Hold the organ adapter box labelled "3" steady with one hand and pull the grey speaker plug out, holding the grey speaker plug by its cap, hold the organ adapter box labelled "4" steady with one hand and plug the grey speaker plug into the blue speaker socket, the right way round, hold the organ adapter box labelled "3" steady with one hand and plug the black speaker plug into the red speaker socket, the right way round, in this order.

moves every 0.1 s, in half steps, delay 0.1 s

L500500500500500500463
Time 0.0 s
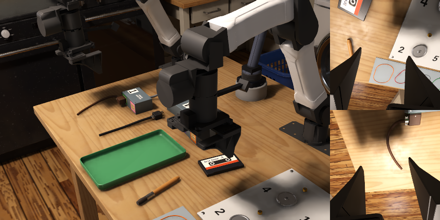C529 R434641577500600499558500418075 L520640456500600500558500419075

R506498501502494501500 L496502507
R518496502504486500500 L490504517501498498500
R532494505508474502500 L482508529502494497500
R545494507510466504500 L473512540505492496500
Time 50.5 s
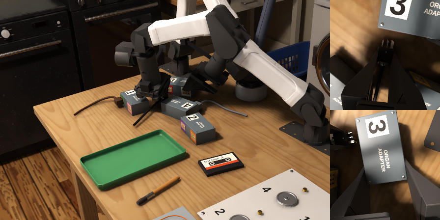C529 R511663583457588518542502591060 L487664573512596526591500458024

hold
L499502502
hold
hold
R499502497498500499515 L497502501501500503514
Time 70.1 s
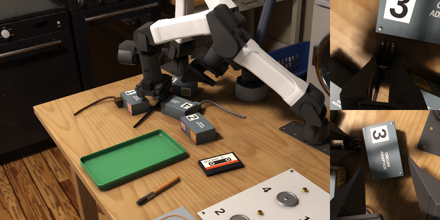C529 R511655583457588519543501590075 L487667573509598517591499458024

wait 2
R500512496497500501500 L502494504497500501500
R499522495 L503488507495500501500
R497528493497500501500 L503486507490500501500
R499528495497500501500 L506490509490500501500
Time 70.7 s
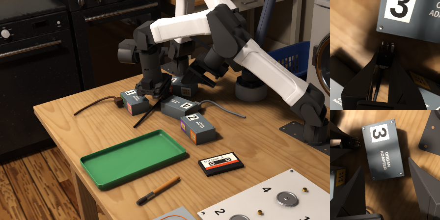C529 R511657583457589519543502590075 L488665573508598516590499457024

R499528495497498501500 L507496507
R499526495 L506500506
R499520497 L504502505498498499500
R501514498 L502502504
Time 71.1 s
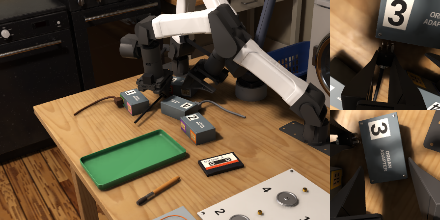C529 R511662582457589517543503590075 L489664575508599512590498457024

hold
hold
R498502499
R498502499499500502460
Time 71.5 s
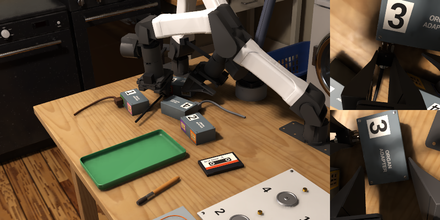C529 R511663582457589517543503590075 L489664576508599511590498457024

R499502497499500502460
R499502497500500500460
R499502497498500499490
R501502498498500499490
R501502498498500499490
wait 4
R511512490495502492500 L501502505500500500500
R519522484491502488500 L502500513502502501500
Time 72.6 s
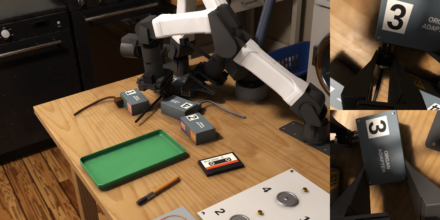C529 R511663582457589518543503590060 L489664576508599512590498457024

R520522482 L503500514
R520522482491502488500 L503500514502502501500
L503500514503502499500
L507500516504502498500
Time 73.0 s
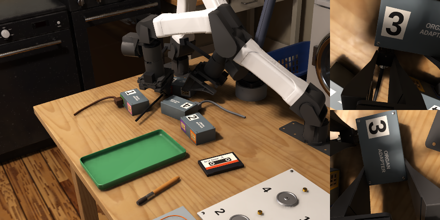C529 R511664582458589517543503590060 L489664578507599512590499456024

hold
L505498515
hold
hold
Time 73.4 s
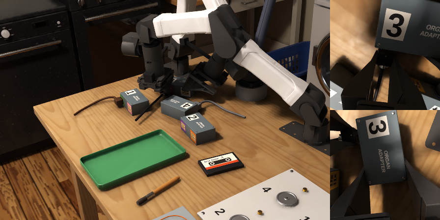C529 R511664582458589517543503590060 L490664578507599511590499456024

R512518458483490494500 L513490529516486489500
R504514432472480499500 L522480549525480482500
R499510410465472504500 L528470566541506490500
R497506390458466507500 L530460582554538500500
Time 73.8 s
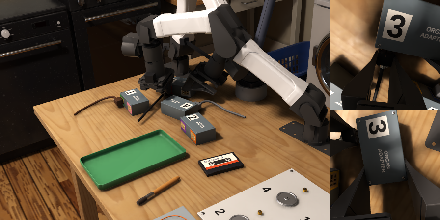C529 R510663582457589516543504590060 L490664579509599513592496462024

R496506387457466509500 L532458583548516490500
L535458577537482474500
R498506389 L533460576539498482500
R498506389456466506500 L529460579548528499500
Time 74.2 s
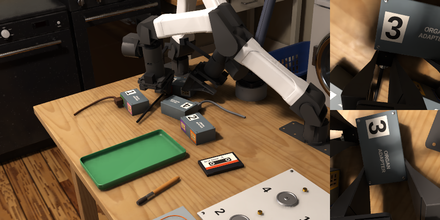C529 R510663581456588516542505591060 L491664580509598516591498459024

L531460580544512489500
L535460577536482475500
L532460578541500483500
L528462580548528499500
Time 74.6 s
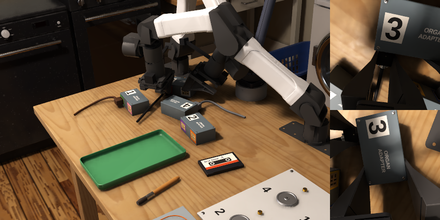C529 R510663581456589516542505591060 L491663580508598516591499458024

L531462580544512489500
L534462579536484475500
L533462581541500483500
L527460582548530499500
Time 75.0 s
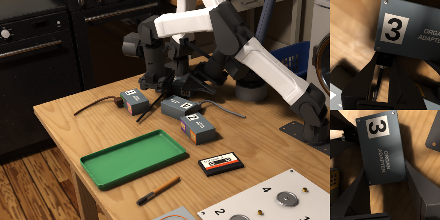C529 R510663581456589516542505591060 L491664580508598516591500458024

L530462582544512489500
L534462579536484475500
L533460581543500484500
L529460583549530500500
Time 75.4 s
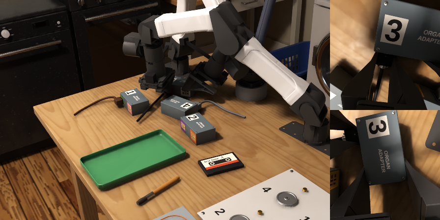C529 R510663581456589516542505591060 L491664581508598516591499459024

L532460583546514490500
L535462580538484476500
L533462581541498483500
L530462582547528496500
